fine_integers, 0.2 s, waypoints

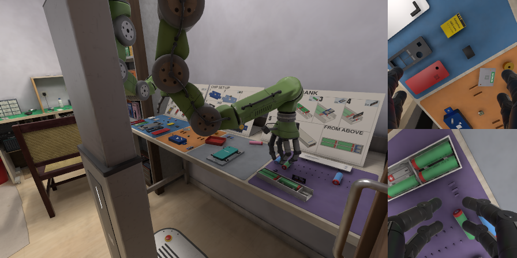R 367 -401 57, -3 -4 -100, 53 84 -5, 26, tips 18 -21 147, 18 21 147, -18 21 147, -18 -22 147. L 411 344 138, 0 0 -100, 81 -59 0, 126, tips 18 74 147, 18 -74 147, -18 -74 147, -18 74 147. Base. Camera -280 -604 409, 65 68 -34, 71 -70 -6
36746,-40136,5742,-8659,-29965,697,2615,1848,-2095,14661,1842,2120,14713,-1842,2138,14670,-1842,-2160,14682,41107,34397,13766,-27997,-14252,-8,12610,1842,7401,14657,1842,-7408,14653,-1842,-7408,14653,-1842,7408,14653,0,0,0

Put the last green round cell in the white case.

40284,-40829,5242,-1598,-31363,125,2430,1848,-1992,14662,1842,2007,14711,-1842,2015,14670,-1842,-2006,14680,41097,34424,13751,-27998,-14251,-3,12610,1842,7402,14656,1842,-7410,14652,-1842,-7410,14652,-1842,7410,14652,6,31,2
